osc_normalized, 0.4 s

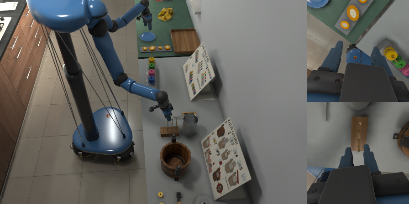R 374 -592 191, 23 -1 -97, -7 -100 0, 26. L 590 307 295, 12 2 -99, 18 -98 0, 63. Base. Camera -139 -1566 1587, 25 61 -75, 92 -38 0

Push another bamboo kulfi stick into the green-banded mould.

[0.003, 0.009, -0.235, 0.000, 0.000, 0.000, 0.45, 0.000, 0.000, 0.000, 0.000, 0.000, 0.000, -0.35, 0.000, 0.000, 0.000]
